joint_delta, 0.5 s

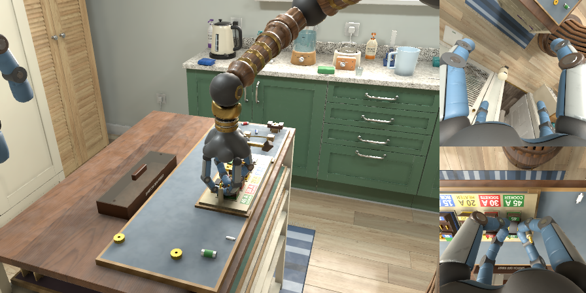R joints 36 70 -118 110 60 -73 29, 520 -77 64, 0 -1 -100, 58 82 0, 24, tips 0 -21 174, 19 11 173, 5 23 175, -17 -9 172. L joints -19 101 81 112 -104 -94 -5, 522 553 510, 0 0 -100, 0 -100 0, 195, tips 0 110 179, 110 0 179, 0 -110 179, -110 0 179. Torso joints 566. Base. Camera 92 719 664, 44 -77 -46, -87 -48 -2

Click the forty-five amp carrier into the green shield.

R502499499501497501503530t500485505i518489507m494513503r478511507 L500500500500500500501500 B500500500
